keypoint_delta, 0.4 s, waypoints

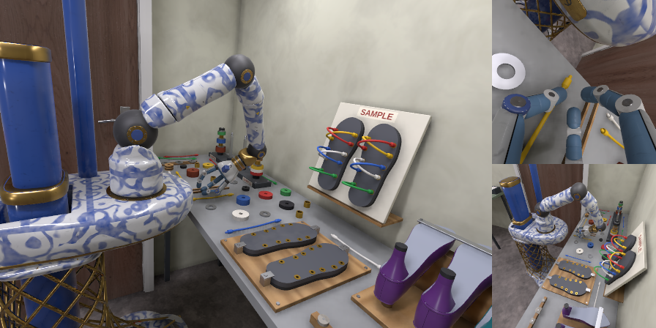R -125 406 955, -76 62 -21, -53 -39 75, 21, tips 0 -18 146, 16 9 146, -16 9 146. Base. Camera 451, 3 29 96, 100 -9 0

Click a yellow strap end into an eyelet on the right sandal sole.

R487523493503502497498498503t500500500i500500500m500500500 B500500500
